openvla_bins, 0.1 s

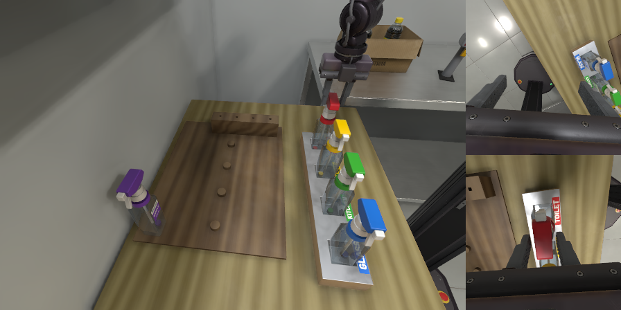R 282 -154 649, 2 71 71, 99 10 -13, 38. L 366 83 157, 2 71 70, -74 -46 49, 110. Base. Camera 562, -2 -71 -70

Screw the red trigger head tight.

128 125 125 128 123 123 88 128 128 128 128 128 128 255 128 128 128
